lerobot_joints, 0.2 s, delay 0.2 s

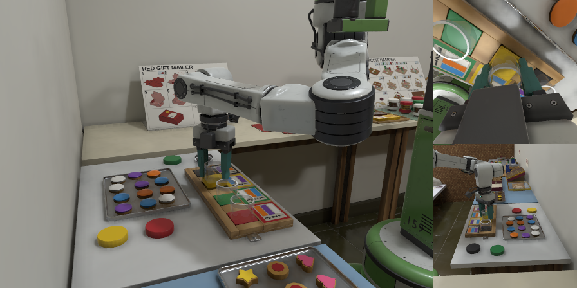R joints -66 76 95 124 -75 -94 -111, 660 22 49, 0 0 -100, 80 -59 0, 51. Torso joints 336. Base. Camera 811 800 372, -19 -94 -30, -98 20 -1
{"j1.pos": -66.4, "j2.pos": 75.7, "j3.pos": 95.2, "j4.pos": 124.0, "j5.pos": -74.9, "j6.pos": -93.9, "j7.pos": -111.3, "grip.pos": 54, "t1.pos": 336.2, "forward.pos": 0.0, "left.pos": 0.0, "turn_left.pos": 0.0}

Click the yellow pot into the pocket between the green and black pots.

{"j1.pos": -66.7, "j2.pos": 74.7, "j3.pos": 96.5, "j4.pos": 123.5, "j5.pos": -73.5, "j6.pos": -93.3, "j7.pos": -110.8, "grip.pos": 51, "t1.pos": 336.2, "forward.pos": 0.1, "left.pos": -0.1, "turn_left.pos": 0.0}
